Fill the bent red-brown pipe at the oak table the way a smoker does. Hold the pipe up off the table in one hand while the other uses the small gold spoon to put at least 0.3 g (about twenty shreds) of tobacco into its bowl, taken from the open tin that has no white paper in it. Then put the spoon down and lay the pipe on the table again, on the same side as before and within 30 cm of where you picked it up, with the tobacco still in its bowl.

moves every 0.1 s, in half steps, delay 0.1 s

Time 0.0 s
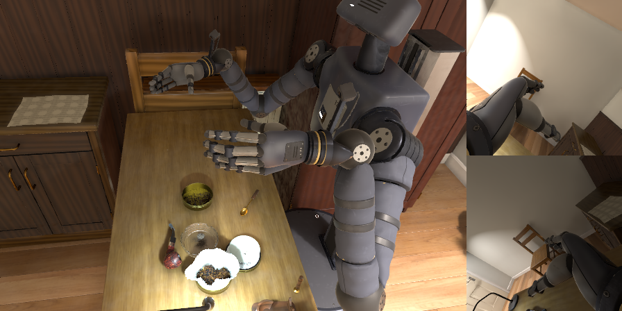C541 R461627468481514403402497519096t515488623i521606624m504606625r487607622l472604602e536685538 L503589371415515551553529580096t515512623i521394624m504394625r487393622l472396602e574662334

hold
R500494500 L500494500
R500482500e500482500 L500482500e500482500
R500466500e502466501 L500466500e502466501
R502452501e498454499 L502452501e498454499
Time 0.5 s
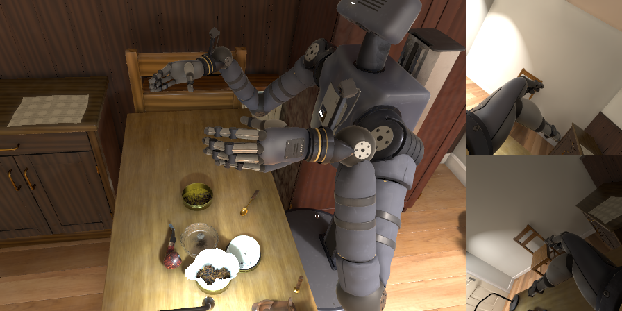C541 R461624468481514403402497519096t515488623i521606624m504606625r487607622l472604602e535684538 L503587371415515551553529580096t515512623i521394624m504394625r487393622l472396602e573660333

R502446501e492452498 L502446501e494446495
R500452500e496456500 L500454500e497452496
R500460500e500460500 L500460500e500458500
R500462500e502462501 L500460500e500462500
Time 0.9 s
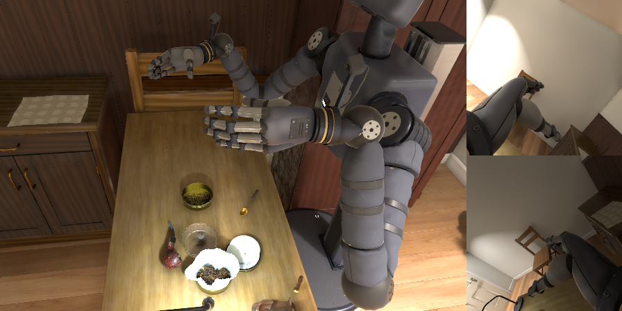C541 R461613468481514403402497519096t515488623i521606624m504606625r487607622l472604602e534674538 L503576371415515551553529580096t515512623i521394624m504394625r487393622l472396602e573649333

R500464500e503462499 L500462500e501464503
R500474500e511466501 L500474500e507476508
L500488500
R500498500
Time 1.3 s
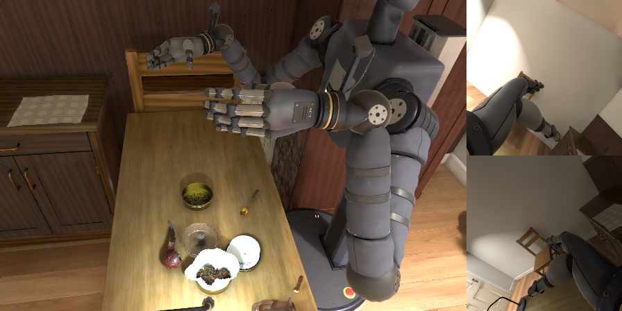C541 R461607468481514403402497519096t515488623i521606624m504606625r487607622l472604602e535666538 L503569371415515551553529580096t515512623i521394624m504394625r487393622l472396602e573642333

hold
hold
hold
hold
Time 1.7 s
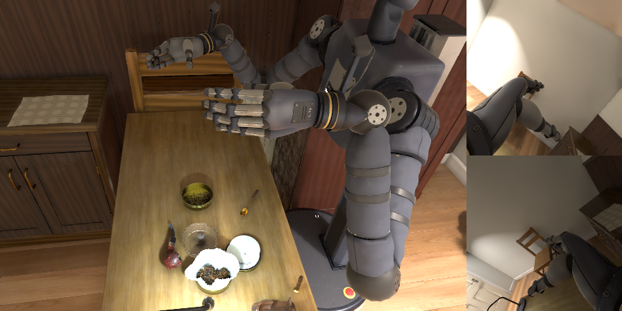C541 R461607468481514403402497519096t515488623i521606624m504606625r487607622l472604602e536665538 L503570371415515551553529580096t515512623i521394624m504394625r487393622l472396602e574642334

Li499500500m500508500r500503501
Li497500500m500530494r500525500l501510505
Li495500500m501553474r501555484l504540505
Li495500500m502552453r502559458l507562484
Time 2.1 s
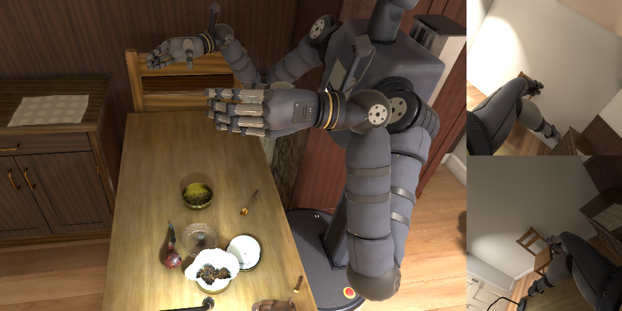C541 R461607468481514403402497519096t515488623i521606624m504606625r487607622l472604602e536665538 L503570371415515551553529580093t515512623i519394624m504414623r487409623l472401605e574642334

Lm502531457r502539446l506553457
Lm501510474l503526456
Lr501502484l500503472
Lr501500496l500500492
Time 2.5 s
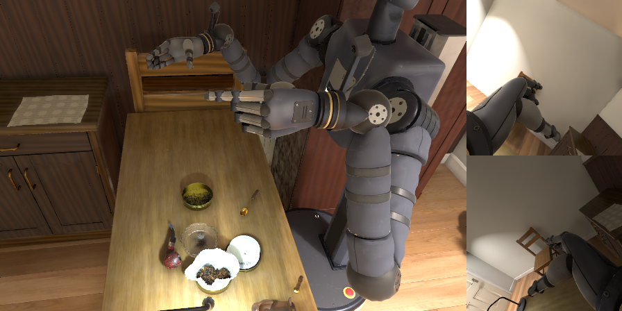C541 R461607468481514403402497519096t515488623i521606624m504606625r487607622l472604602e536665538 L503569371415515551553529580072t515512623i515395624m506456576r490460569l479462566e574642334

Lr500500498l501500498
Rr500499500 Ll501500498
Ri501500500m501500500r500480501l501492504
Ri502500500m502500500r501448487l503463506
Rr502437457l507439486
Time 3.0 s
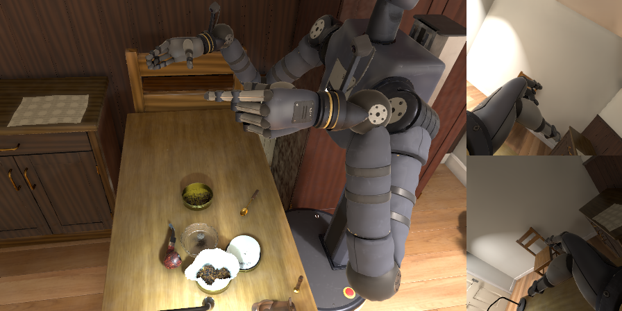C541 R461607468481514403402497519096t515488623i521606624m504606625r487602622l472603603e536665538 L503569371415515551553529580072t515512623i515395624m506456575r490460566l479462560e574642334

Ri502500500r502457447l506445457
Rr502485460l504473453
Rr501498486l501496471
Rr500500498l500501491
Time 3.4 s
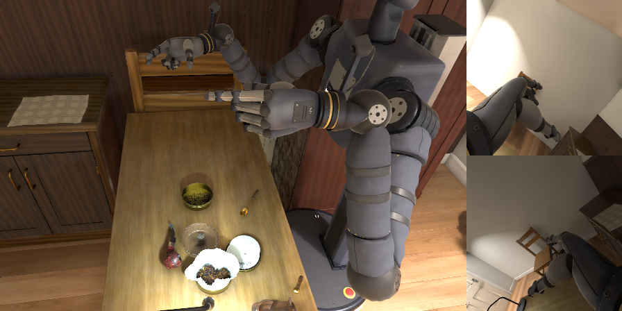C541 R461607468481514403402497519096t515488623i524605624m506606625r490540572l479538570e536665538 L503569371415515551553529580072t515512623i515395624m506456575r490460566l479461560e574642334

Rr500500497l501500497
R500502496r500500498
R496506480504496502500r500500498l500500499
R492514461507490503500r500500498
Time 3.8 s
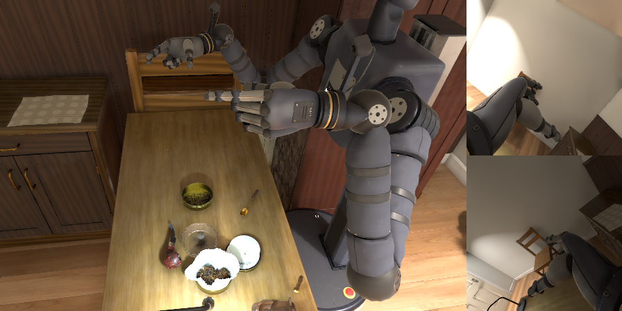C541 R461607468481514403402497519096t515488623i524605624m506606625r490540568l479539560e536666538 L503569371415515551553529580072t515512623i515395624m506456575r490460566l479461560e574642334

R489522439511484505500 L500500500
R488530414516480508500e474494463
R492538392521474512500e469492449
R497546372523470516500
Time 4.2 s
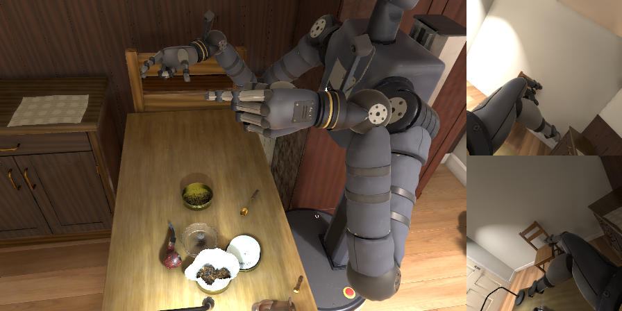C541 R459612455491522403401492507096t515488623i524605624m506606625r490540566l479539560e531664533 L503569372415515551553529580072t515512623i515395624m506456575r490460566l479461560e574642334

R505554356528466520500
R518560344530464526500
R529568339534462532500
R541578338538460536500e461464430
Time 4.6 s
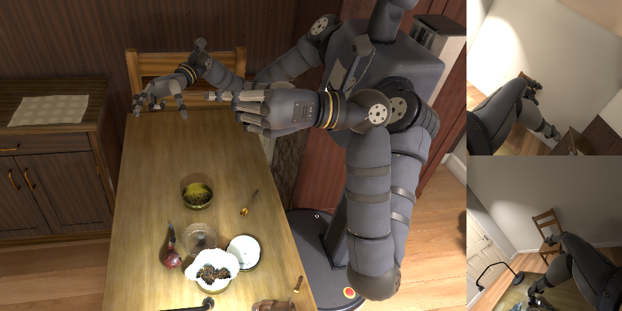C541 R461624425510541409404479480096t515488623i524605624m506606625r490540566l479539560e523660520 L503569371415515551553529580072t515512623i515395624m506456575r490460566l479461560e574642334

R546586345540460542500e461456430
R547590361542460547500e465454430
R547594380543460550500e470452432
R539594401540462550500e476450435
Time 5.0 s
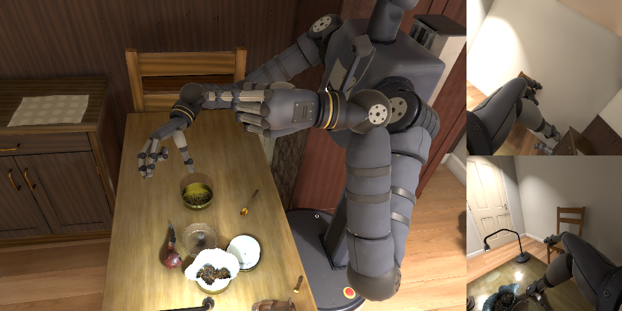C541 R471643393518569430425464445096t515488623i524605624m506606625r490540566l479539560e515651505 L503569371415515551553529580072t515512623i515395624m506456575r490460566l479461560e574642334

R528588423539466552500e480450439
R516580443537470551500e486454447
R503570461533472547500e490458453
R494558475528476543500e492462461
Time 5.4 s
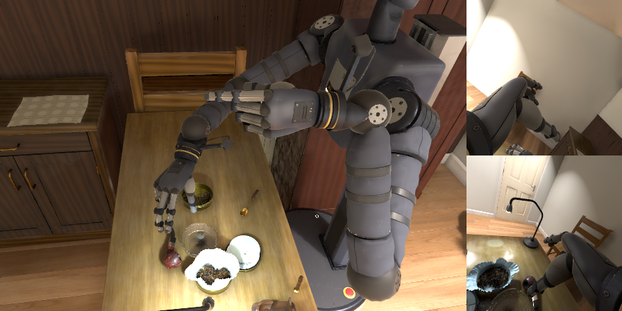C541 R477663376503590457457462418096t515488623i524605624m506606625r490540566l479539560e511641492 L503569371415515551553529580072t515512623i515395624m506456575r490460566l479461560e574642334

R488544483525482536500e496468467
R486532491519486529500e497474474
R488520497512490521500e497482483
R494510499507494512500
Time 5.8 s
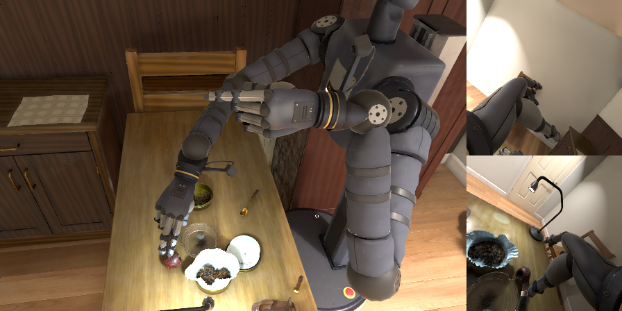C541 R474674373482595474480470407096t515488623i524605624m506606625r490540566l479539560e510634484 L503569371415515551553529580072t515512623i515395624m506456575r490460566l479461560e574642334

hold
hold
hold
R500502500t500502501i500496501m500498500
R498506499t500510501i500486501m500489500e496494498
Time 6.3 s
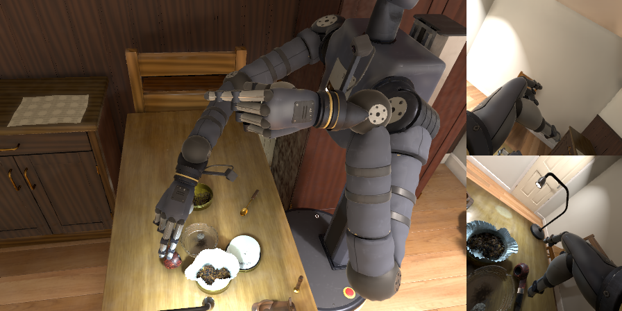C541 R473675373478595476484472405096t515488623i524605624m506606625r490540566l479539560e510632483 L503569371415515551553529580072t515512623i515395624m506456575r490460566l479461560e574642334

R498510499t500511501i500486501m500488500e496490498
R498514499t500513501i500489500m500488500e497492496
R499518497499498502500t500512500i500490500m500488500e500496496
R497520496t500512500i500491500m500488500e501496494
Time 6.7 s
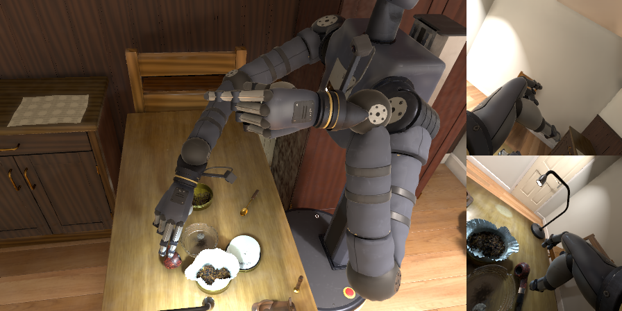C541 R472677372478595476484472405078t515499624i524591626m506594625r490540566l479539560e509631483 L503569371415515551553529580072t515512623i515395624m506456575r490460566l479461560e574642334

R497518496t500505500i500496500m500494500e502496492
R496518498t500505500i500497500m500495500e502496492
R496518498501500503500m500499500
R496518498t500513499i499493499m500494499r500501498l500500498
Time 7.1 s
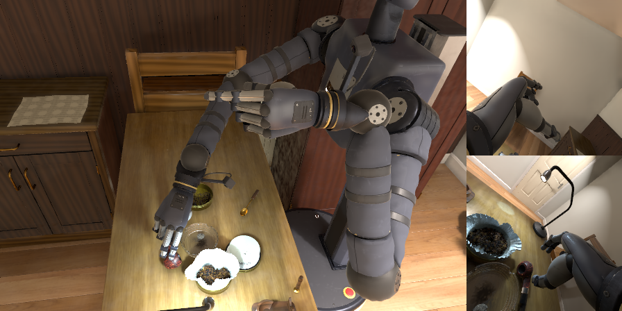C541 R472681372477594476485472405060t515509625i524583626m506584625r490540566l479539560e509630481 L503569371415515551553529580072t515512623i515395624m506456575r490460566l479461560e574642334

R498520499t500502500i500499500m500498500r500501500l501500500
R496520498499498502500t500512499i500494500m500493499r500500498l500500499
R496520498t500495500i500503500m501501500r500500501l500500501
R497518496i500502500
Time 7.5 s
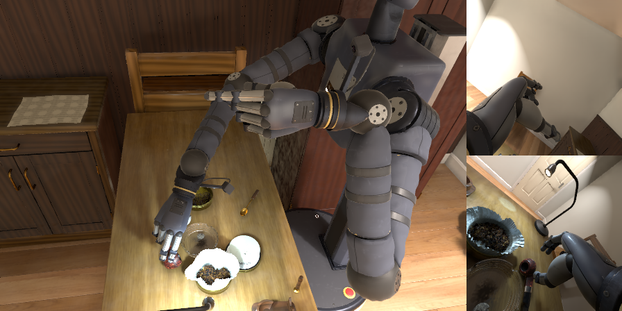C541 R471686371476594476486472405048t515517624i524579626m506579625r490540565l479539559e511632480 L503569371415515551553529580072t515512623i515395624m506456575r490460566l479461560e574642334

R497518496
R496520498
R498520499
R500522500
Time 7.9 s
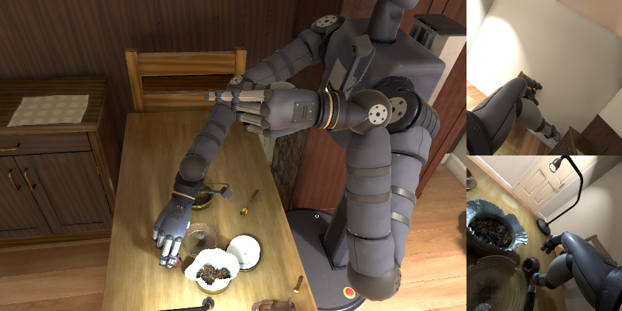C541 R470690371476594476486472405053t515513624i524581625m507581625r490540566l479539559e513634477 L503569371415515551553529580072t515512623i515395624m506456575r490460566l479461560e574642334

R500522500501500503500
R502520501
R501522503
R499524502
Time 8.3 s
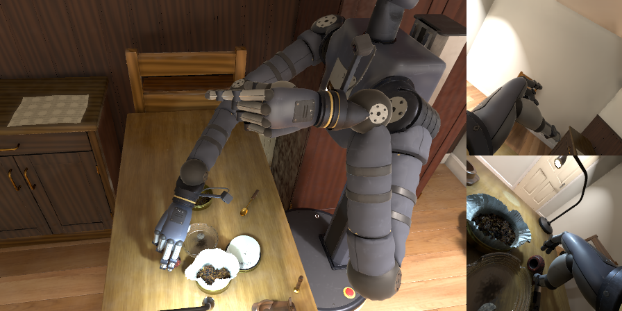C541 R470693370474594476487472405053t513513624i524581625m507581625r490540566l479539559e514635476 L504569372415515551553529580072t515512623i515395624m506456575r490460566l479461560e574642334

Rt504499501
hold
Rt506499502
Rt507499502
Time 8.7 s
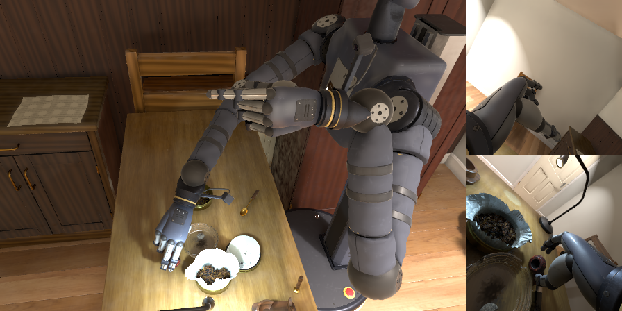C541 R470693370474594477487473405053t511513624i524581625m507581625r490540566l479539559e515635475 L504569372415515551553530580072t515512623i515395624m506456575r490460566l479461560e574642334

hold
Rt508498501
Rt508498501
Rt509498501
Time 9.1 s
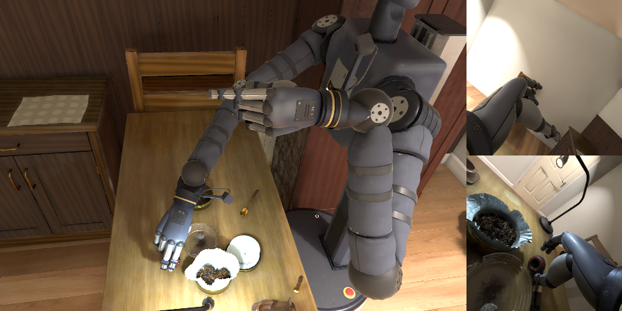C541 R470693370474594477487473405053t512513625i524581625m507581625r490540566l479539559e515635475 L504569372415515551553530580072t515512623i515395624m506456575r490460566l479461560e574642334

hold
Rt509498500
hold
hold
hold
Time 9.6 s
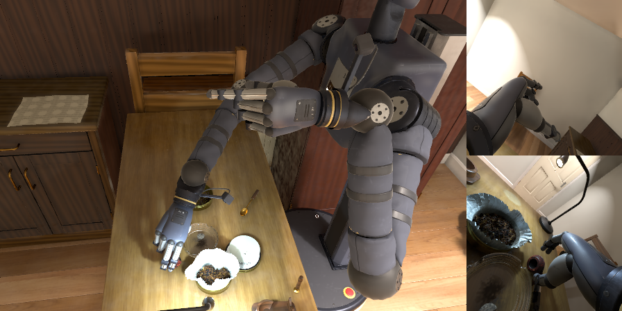C541 R470693370474594477487473405054t514512624i524581625m507581625r490540566l479539559e515635475 L504569372415515551553530580072t515512623i515395624m506456575r490460566l479461560e574642334

R498524504
Rt509499501
hold
hold
hold
hold
hold
hold
Rt508498500
hold
hold
Rt507497501
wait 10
R498518504
R498510504
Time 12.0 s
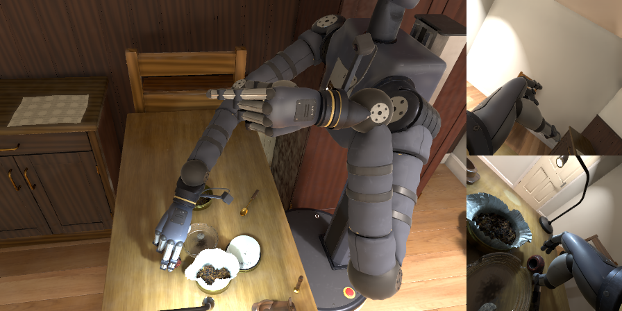C541 R470693370474594477487473405053t515513624i524581625m507581625r490540566l479539559e515635475 L504569372415515551553530580072t515512623i515395624m506456575r490460566l479461560e574642334

R501502503t505496501
R504490500t497500500
R508492502t494502500
R508506502t494503499
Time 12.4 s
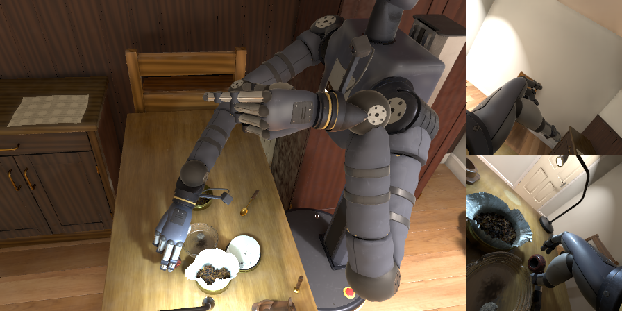C541 R470693371475594477487473405056t521510625i524581625m507581625r490540566l479539559e514635476 L503570371415515551553529580072t515512623i515395624m506456575r490460566l479461560e574642334

R504516502
R500518500
hold
R502506501
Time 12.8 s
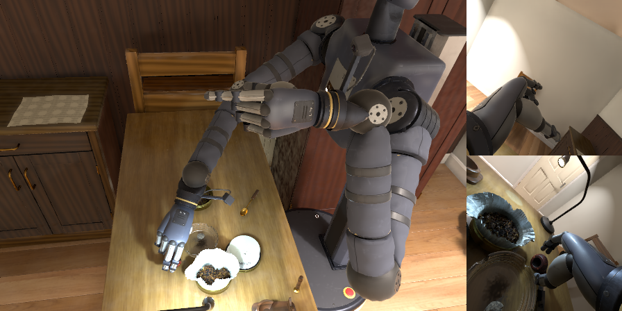C541 R471695371474594476487472405052t514513624i524581625m507581625r490540566l479539559e515636476 L503569371415515551553529580072t515512623i515395624m506456575r490460566l479461560e574642334

Rt502498500
hold
Rt503497501
hold
Rt503496501
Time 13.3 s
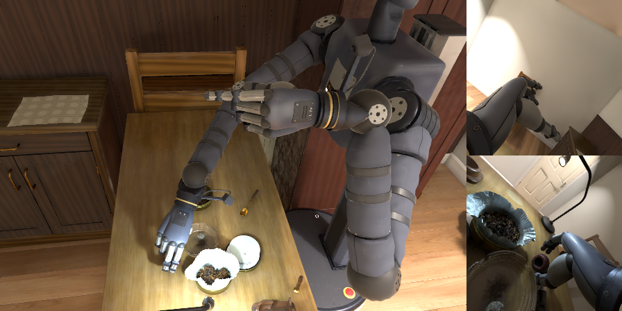C541 R471695371475594476487472405052t513514624i524581625m507581625r490540566l479539559e515636476 L503569371415515551553529580072t515512623i515395624m506456575r490460566l479461560e574642334

Rt503497500
hold
hold
hold
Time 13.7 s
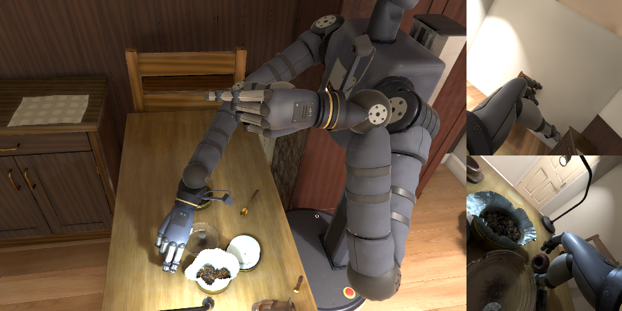C541 R471696371475594476487472405055t516511625i524581625m507581625r490540566l479539559e515637476 L503569371415515551553529580072t515512623i515395624m506456575r490460566l479461560e574642334

Rt501500500
hold
Rt500501500
Rt499502500
hold
Rt499501500
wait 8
Ri500499500 Lt500499500i500502501
Rt499505500i500495500m500496501 Lt500491502i500515502
Lt500489501i500517499
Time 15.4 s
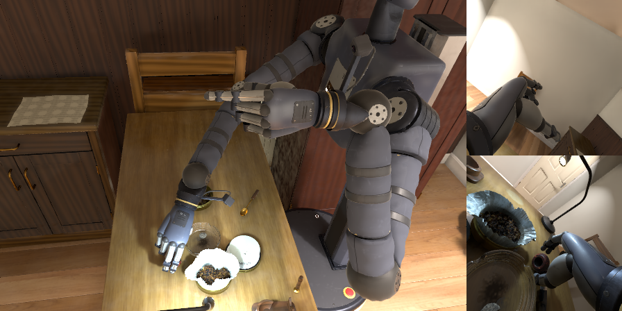C541 R471696371475594476487472405054t516512625i524581625m507581625r490540566l479539559e515637476 L503569371415515551553529580072t515512623i515395624m506456575r490460566l479461560e574642334

Ri500495500m500495500 Lt500486500i500513497
Rt500504500i500495500m500494500 Lt500488495i500510487
Rt500505500i500495500m500494500 Lt500489489i500504492
Ri500495500m500495500 Lt500492489i500504492
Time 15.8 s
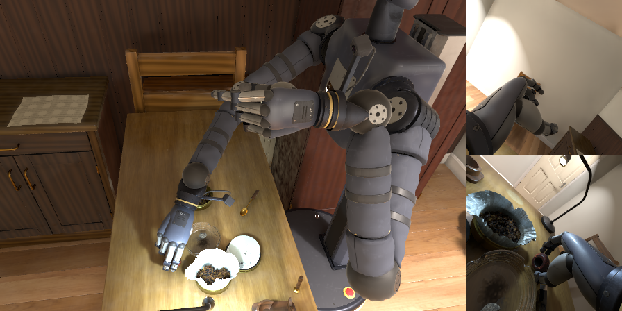C541 R471696371475594476487472405043t515517625i524575626m507575625r490540566l479539559e515637476 L503569371415515551553529580046t515496623i515414621m506456575r490460566l479461560e574642334

Rt500500499i500495500m500499500 Lt500497495i500502495
Rt500502499i500499499m500498499 Lt500497496i500501499
Rt501517496i499493498m499492497r500500499l500500499 Lt500495498i500504499m500500499l500499499
Rt503531492i499488497m499486495r500500497l501500497 Lt500498495i500501498
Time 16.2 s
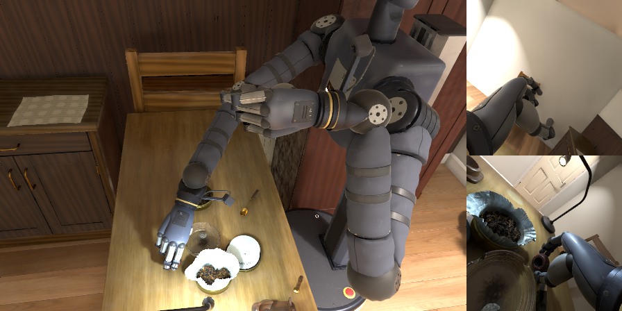C541 R471696371475594476487472405039t515517624i524570626m507572626r490540566l479539559e515637476 L503569371415515551553529580036t516489614i515419612m506456575r490460566l479461560e574642334

Rt504537488i498483496m499483494 Lt500498500i501504498
Ri498483495r500500497 Lt500495500i501506498m500500497r500500497l500500497
Ri498482495m500482494r500500497l501501497 Lt500501499i500499500m500500501r500500501l500500501
Lm500500501r500500501
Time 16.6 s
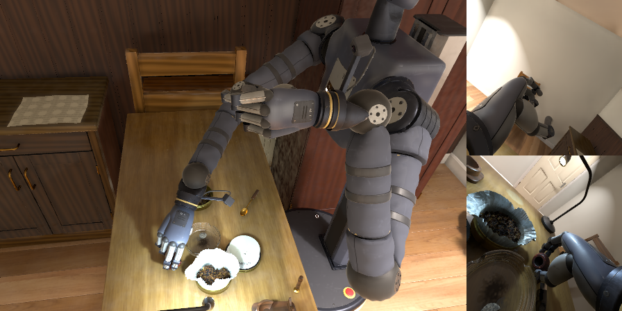C541 R471696371475594476487472405035t515521624i524571625m506571625r490540563l479539557e515637476 L503569371415515551553529580030t515485611i516423611m506456573r490460565l479461559e574642334

Rr500500497 Ll500500502
Rr500500497l500500498
hold
Ll501500500
Rr500501498l500501498
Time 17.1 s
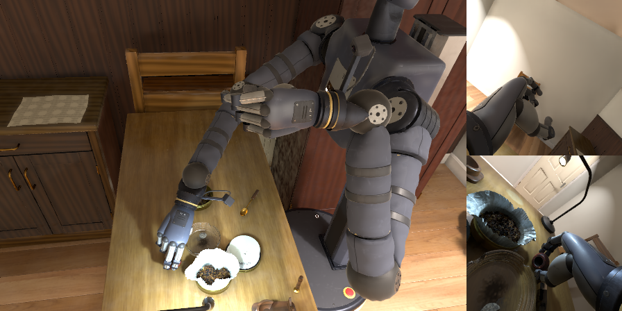C541 R471696371475594476487472405035t515521624i524570625m507571625r490540558l479540553e515637476 L503569371415515551553529580033t516487609i516420611m506456574r490460566l479461560e574642334

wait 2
R500498500r499501499l500501499
R500494500
R502486501
R501474503r500502499 L498504504498500499500
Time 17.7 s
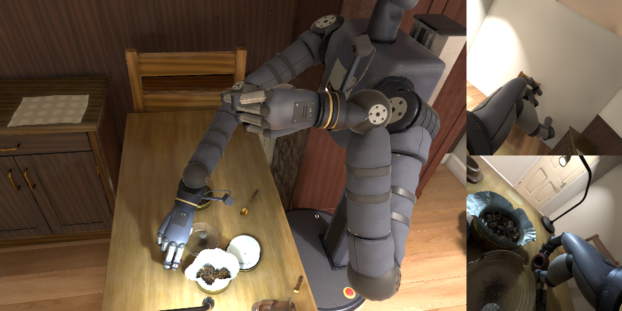C541 R471695371475594476487472405035t515521624i524570625m507571625r490542556l478541551e515637476 L503569371415515551553529580033t516487609i516420611m506456574r490460566l479461560e574642334

R501464503499500497500e482480514 L495510506497502496500
R505462504499502493500 L488522512495506493500
R506462505501506489500 L478536518489508490500
R507468508502512483500 L471548524486510487500
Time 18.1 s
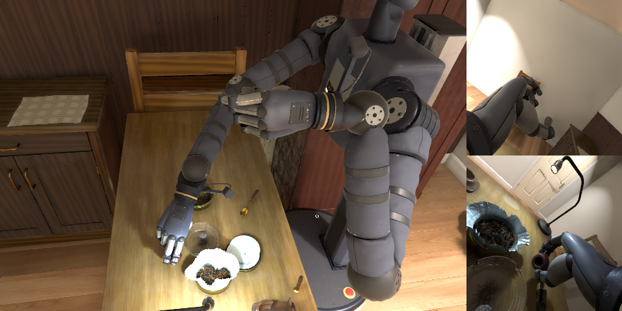C541 R472689371477594476486472405035t515521624i524570625m507571625r490543556l478542551e512633479 L502572373417519552555530578033t516487609i516420611m506456574r490460566l479461560e574642334

R508472511501516479500 L469554527484512483500
R506480516501520474500 L470560530482514482500
R503484521501522471500 L470564530481514484500
R500486527501522470500e488490521 L474566532481514484500
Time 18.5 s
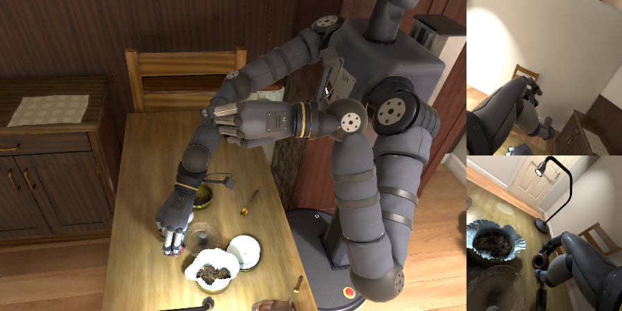C541 R474683374489597479471476407035t515521624i524570625m507571625r490543556l478542551e509631482 L496584378424534556565532569033t516487609i516420611m506456574r490460566l479461560e576644334

R499490530501520470500e483480521 L477566533481514484500
R496492536501520470500e483482525 L480566532483514485500
R494494539501522470500e488492530 L483566534483514485500
R493496543501522470500e491500533 L488568534481516484500
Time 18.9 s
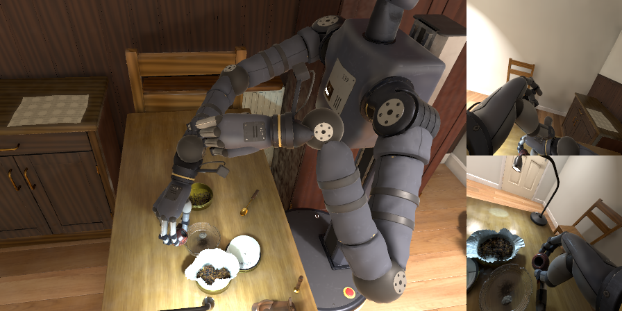C541 R474681380507598480452486413035t515521624i524570625m507571625r490543556l478542551e506628487 L491599385435550557575532557033t516487609i516420611m506456574r490460566l479461560e578645335

R493498546501520470500e492504536 L491568533481516484500
R494500550501518470500e492506539 L493568532481514484500
R492502554501520470500e493504543 L498568532481514484500
R494504559501520470500 L502568532482516487500
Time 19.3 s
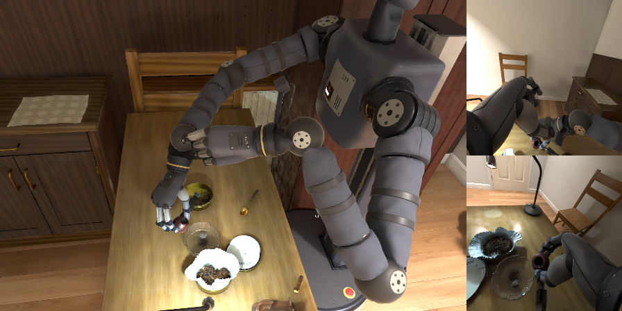C541 R473680390526594478437499422035t515521624i524570625m507571625r490543556l478542551e504629495 L489615392448565556585530544033t516487609i516420611m506456574r490460566l479461560e578646335

R495504562500518469500 L506570529482516487500
R495504566500518467500 L508568529480516486500
R496506569500516467500 L511568528480516486500
R497506574500516469500 L514568527482516487500
